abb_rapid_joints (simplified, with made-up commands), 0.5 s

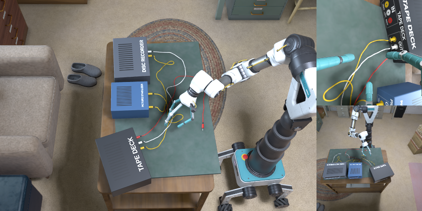R joints 23 20 -32 119 26 -91 69, 600 -73 142, 48 29 -83, 82 -48 31, 76, tips 0 -41 196, 40 23 199, -39 22 199. Torso joints 435. Base. Camera 795 769 1785, -7 -50 -86, -99 10 2
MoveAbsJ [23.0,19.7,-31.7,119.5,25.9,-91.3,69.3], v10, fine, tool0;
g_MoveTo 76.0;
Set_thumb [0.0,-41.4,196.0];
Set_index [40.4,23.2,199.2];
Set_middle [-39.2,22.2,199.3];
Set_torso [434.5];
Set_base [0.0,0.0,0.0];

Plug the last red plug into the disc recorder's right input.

MoveAbsJ [19.0,25.7,-30.2,126.3,33.9,-93.4,63.2], v150, fine, tool0;
g_MoveTo 31.9;
Set_thumb [0.0,-21.0,167.8];
Set_index [19.5,11.0,167.5];
Set_middle [-18.5,10.3,167.4];
Set_base [0.0,0.1,0.0];
